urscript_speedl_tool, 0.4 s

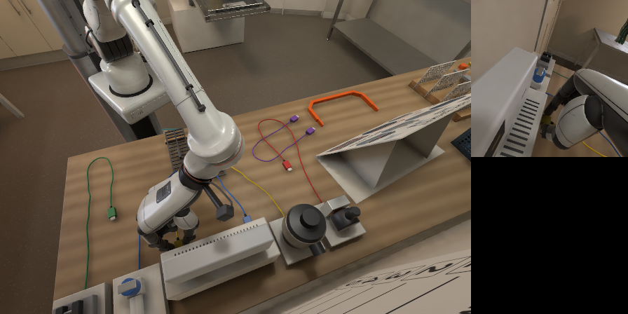R -136 540 120, 7 97 -25, -97 1 -25, 7, tips 18 47 176, 23 86 179, 10 64 89, -14 61 80, -31 59 72. Base. Camera 604, 0 82 57, 100 0 0

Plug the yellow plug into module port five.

speedl(in_tool([-0.037, 0.026, -0.081, 0.01, 0.00, -0.04]), a=5)
rq_move(213)
set_thumb([0.005, -0.030, 0.001])
set_index([-0.003, 0.032, -0.001])
set_middle([0.000, -0.003, 0.015])
set_ring([0.000, -0.002, 0.015])
set_little([-0.002, -0.003, 0.010])
set_base([0.000, 0.000, 0.000])
